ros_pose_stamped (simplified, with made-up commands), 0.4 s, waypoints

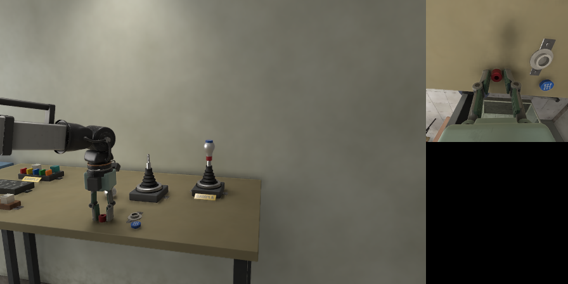R 673 -142 19, 0 0 -100, 29 -96 0, 29. Camera 108 -690 368, 92 34 -18, 35 -94 1
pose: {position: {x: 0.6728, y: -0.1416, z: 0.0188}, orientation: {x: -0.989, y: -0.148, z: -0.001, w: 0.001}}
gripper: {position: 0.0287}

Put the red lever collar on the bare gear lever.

pose: {position: {x: 0.6738, y: -0.1415, z: 0.0299}, orientation: {x: -0.989, y: -0.148, z: -0.001, w: 0.001}}
gripper: {position: 0.0134}
